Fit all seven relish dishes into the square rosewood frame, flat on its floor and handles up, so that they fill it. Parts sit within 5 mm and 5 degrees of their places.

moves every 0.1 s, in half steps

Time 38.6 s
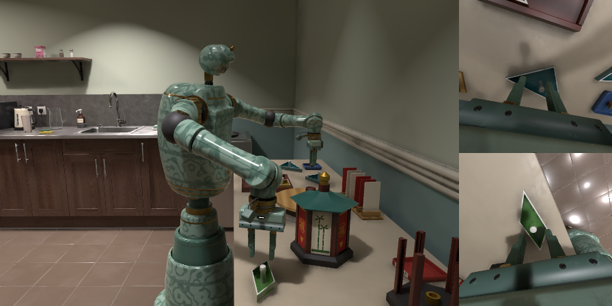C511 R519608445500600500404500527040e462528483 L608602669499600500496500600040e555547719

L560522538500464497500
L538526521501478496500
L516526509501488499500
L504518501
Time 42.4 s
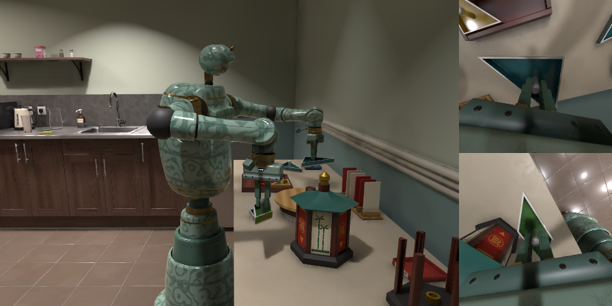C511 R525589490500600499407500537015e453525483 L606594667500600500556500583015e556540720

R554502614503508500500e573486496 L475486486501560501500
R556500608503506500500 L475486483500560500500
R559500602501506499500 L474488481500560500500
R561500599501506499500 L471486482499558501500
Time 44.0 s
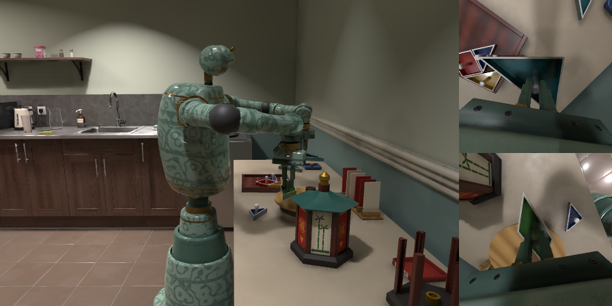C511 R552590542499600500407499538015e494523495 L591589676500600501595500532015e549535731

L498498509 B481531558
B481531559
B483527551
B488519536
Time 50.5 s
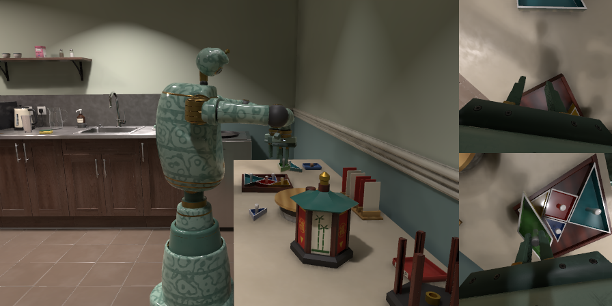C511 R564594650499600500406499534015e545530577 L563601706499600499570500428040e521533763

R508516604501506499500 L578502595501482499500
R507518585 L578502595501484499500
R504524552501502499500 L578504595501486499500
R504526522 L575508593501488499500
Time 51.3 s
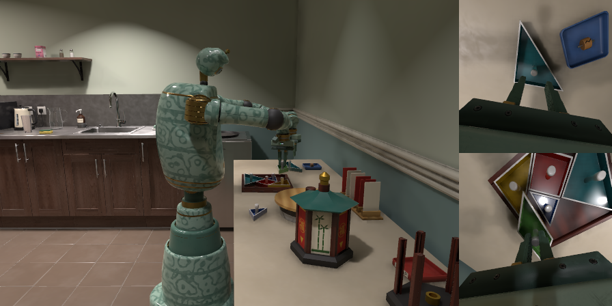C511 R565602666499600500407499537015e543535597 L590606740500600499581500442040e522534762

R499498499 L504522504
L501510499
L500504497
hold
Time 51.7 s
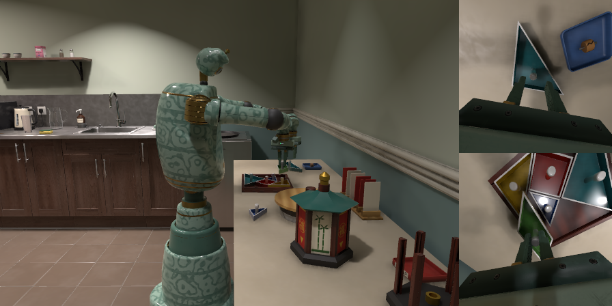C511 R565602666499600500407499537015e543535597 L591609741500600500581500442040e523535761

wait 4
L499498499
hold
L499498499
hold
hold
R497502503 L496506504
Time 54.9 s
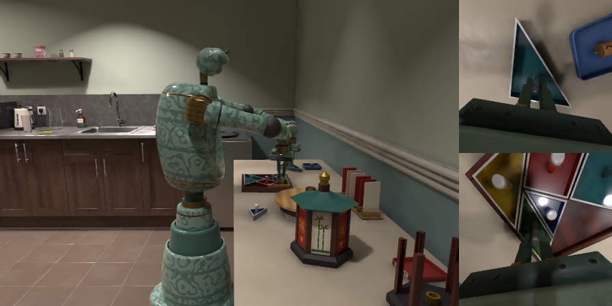C511 R564616666499600500407499537029e541544599 L590619742499600500581501442015e523540759

R499498499
hold
R500496500 L499492501
R500494500 L499480501
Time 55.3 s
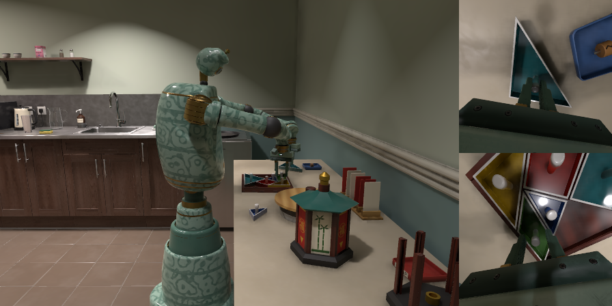C511 R564616666499600500407499537040e541543599 L590619742499600500581501442015e523540760

R497488500 L499458499
R499482499 L496434496
R498466496 L485422481500496497500
R497444492e508474483 L471424458500490497500
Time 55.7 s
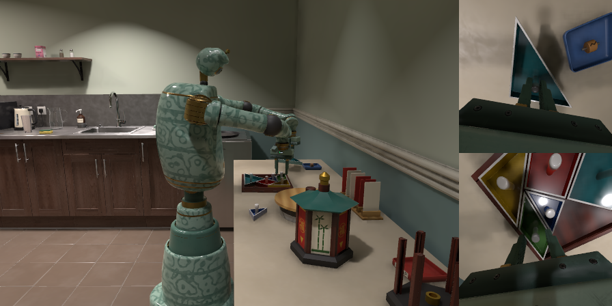C511 R564612666499600500407499537040e542541598 L589607740501600500582500442015e521534763

R489438474 L453438436500476500500
R476450443500502500500 L439454415499460501500
R466466412 L432470406500446500500
R459478393500502500500 L433484404500440500500
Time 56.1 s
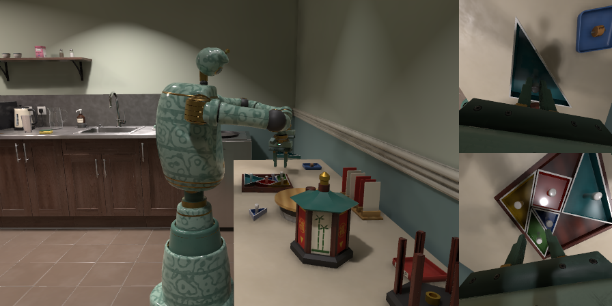C511 R560601655500600501407500538040e544535584 L577596724501600501594499467015e518531766

R453488385 L435492408499440501500
R452496381499502501500 L436496412499438501500
R453502379 L438498414500438500500
R452504381499502501500 L438500411500438500500
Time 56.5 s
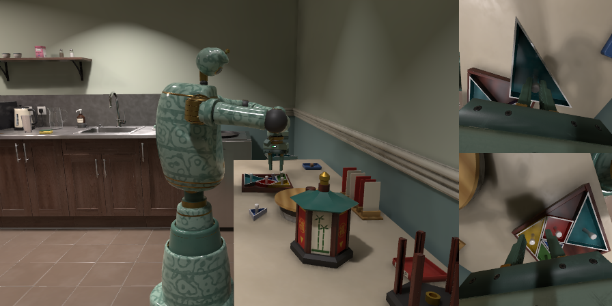C511 R551599629501600501408500539040e540533558 L564595704501600501599499513015e521534763

R452504381499504501500 L438500411500440500500
R452504381e432500390 L435502408499440499500
R453504382499502504500 L436506412499446499500
R452504381500502503500 L442510423499456501500
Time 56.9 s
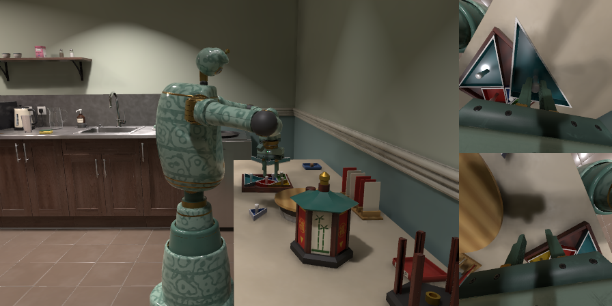C511 R542600604500600501409500541040e526532533 L551596685501600501585499553015e528541754

R452504381499502501500 L458516443499470501500
R452504383499502501500 L477524469500482500500
R453506385499502501500 L491522489
R453508385499502501500 L497514497
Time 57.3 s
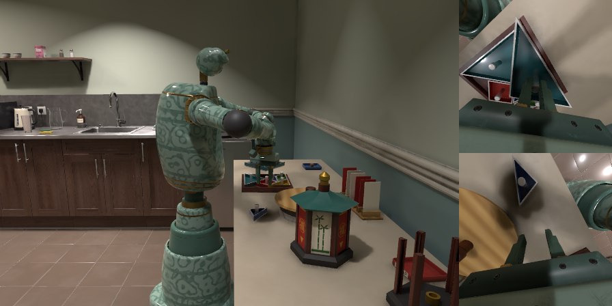C511 R533601578500600501409500542040e501529514 L545601676500600501575500566015e531546748

R457512393499502501500
R461520406499502501500 L499500501
R473526429
R485530462
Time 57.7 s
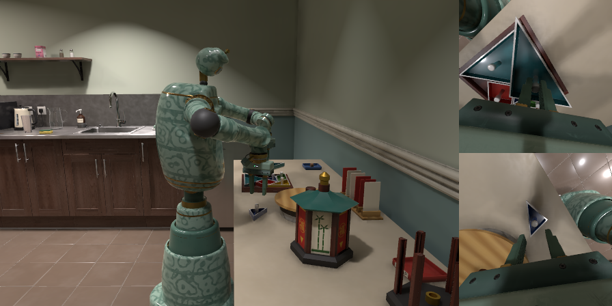C511 R525605558500600501410500543040e478528507 L544602676500600501575500566015e531547748

R494528486
R498518496
hold
hold
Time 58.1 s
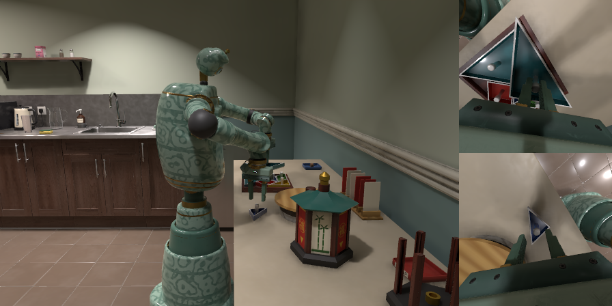C511 R525609556500600500410500543040e478529507 L545602677500600501576500566015e531547748

hold
R500500500
hold
hold
L499498501
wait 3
R499506501 L500504503497498500500
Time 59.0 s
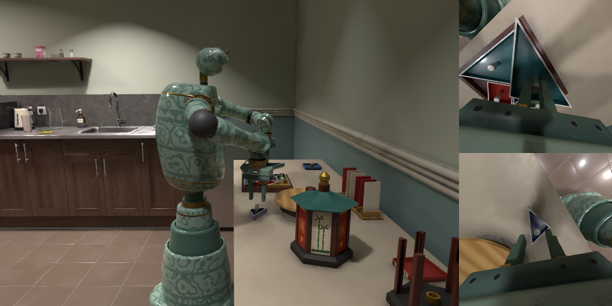C511 R525609556500600500410500543040e478529507 L545602677500600501575500566015e531546748

R497516503 L500510506
R497522503 L500518506497500500500
R499526501 L499526504
R500528500 L499532501e489526501
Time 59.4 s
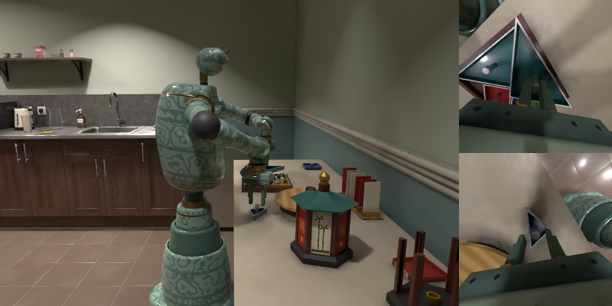C511 R525614556499600500410499543040e480530507 L545607678500600499575501566015e529549749

R499526499 L500534500e491526498
R500520500 L500528497
R500514500 L498522496
R499508501 L500518497
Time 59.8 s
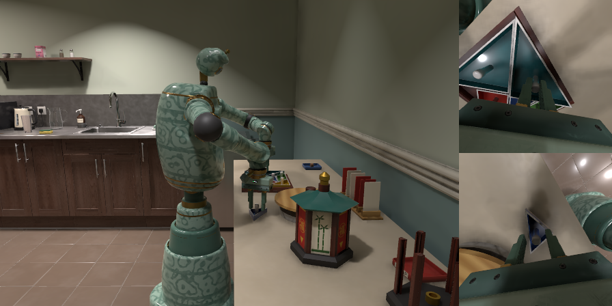C511 R525619556500600500410500543040e481531507 L545613677500600499575501566015e528553749

R497506500 L499516499
L499512499
L499510501
hold
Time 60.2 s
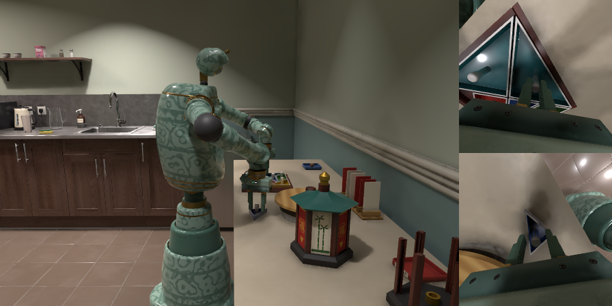C511 R525619556500600500410500543040e482531507 L545616677500600499575501566015e527555748

hold
hold
R500498500500500500460
hold
hold
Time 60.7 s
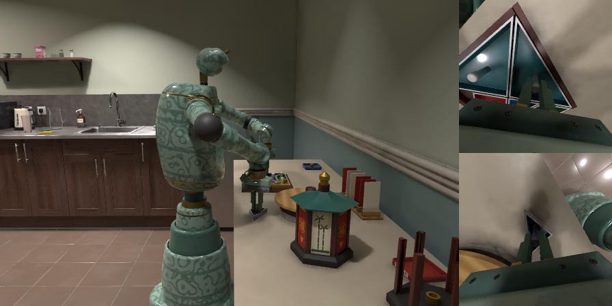C511 R525619556500600500410500543015e482531507 L545616677500600499575501566015e527555748

hold
R499500501
hold
hold
L500500500
L500502500
hold
hold
L500498500
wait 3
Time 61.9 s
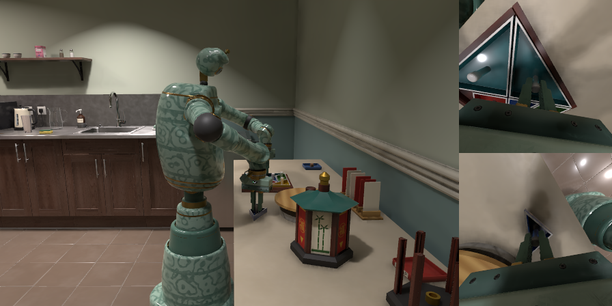C511 R525619556500600500410500543015e482531508 L545616677500600499575501566015e527555748

R500488500 L500500500500500500525
R500472500
R499446501 L499498501
R502424507499502499500 L497494500
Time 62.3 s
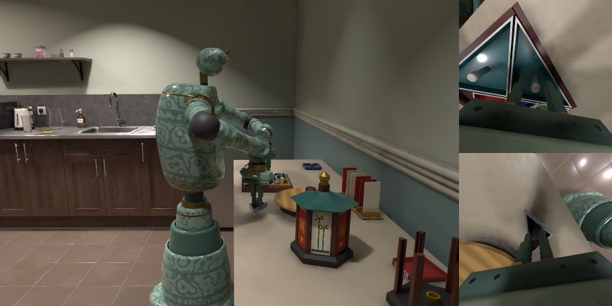C511 R525611557500600500410500543015e479530507 L545616677500600499575501566040e527555748

R507418528499506499500 L500488500
R512426552500512500500 L500480500
R521444581500522500500 L500460503
R526466602500534500500 L502442507
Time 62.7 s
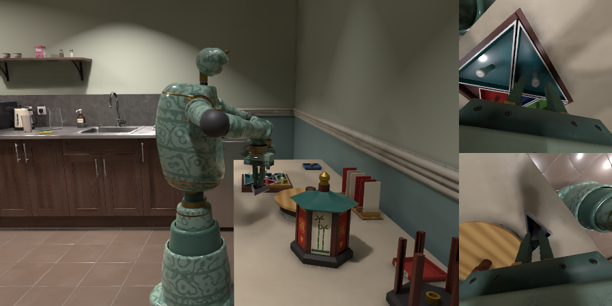C511 R528597570500600500416501555015e486528508 L545609677500600499575501566040e528552749

R527484616500542500500e637510551 L508442526503500500500
R523494621500546500500 L515454546
R519496619501548499500 L518476557
R512498621501550499500 L517492559
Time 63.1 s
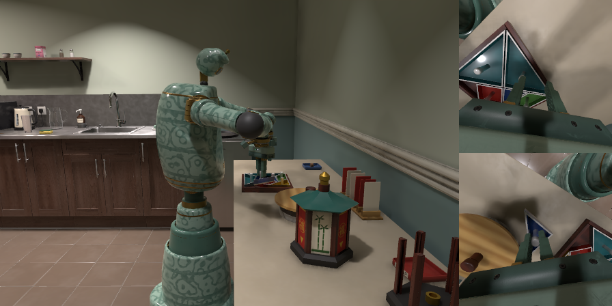C511 R532595596500600499440501580015e515532523 L548601687500600500575500566040e526545755

R503498622501550499500 L512500546
R497498619501548499500 L510502528
R492500619501546499500 L505500513
R487502615501542499500 L500500503
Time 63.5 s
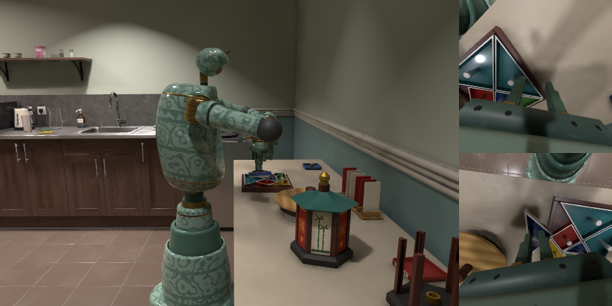C511 R531595622500600499472501596015e534539547 L550602693500600500575500566040e522544760

R486508601501534499500
R488514584501526499500
R494522551501516499500
R498526523501508499500
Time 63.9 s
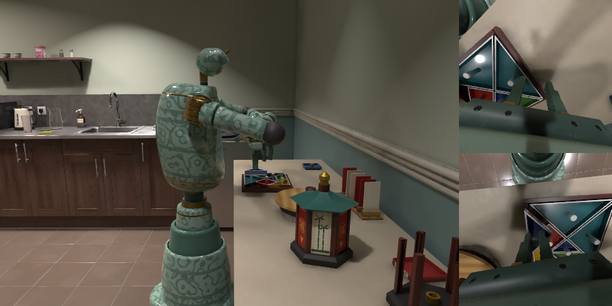C511 R528599638500600499488501599015e540545566 L550602693500600500575500566040e522544760

R499520504
R499512499
hold
hold
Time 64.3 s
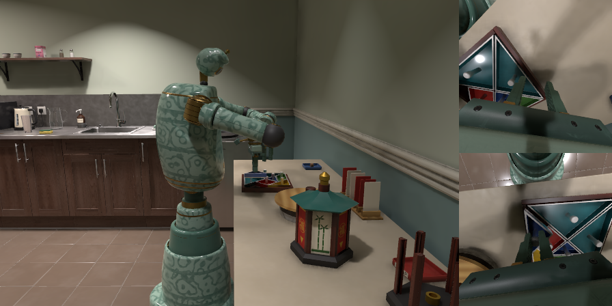C511 R528601638500600500489501599015e540547566 L550602693500600500575500566040e522544760

hold
R501504496501500501500
R500510492502500504500
R500524492502500504500
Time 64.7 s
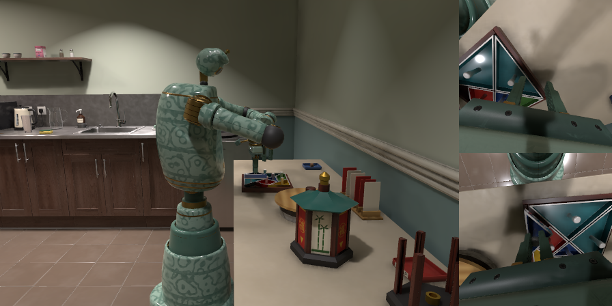C511 R528603637498600500489499599015e539548565 L550602693500600500575500566040e522544760

R498536496
R499540499
R500536500
R499530501
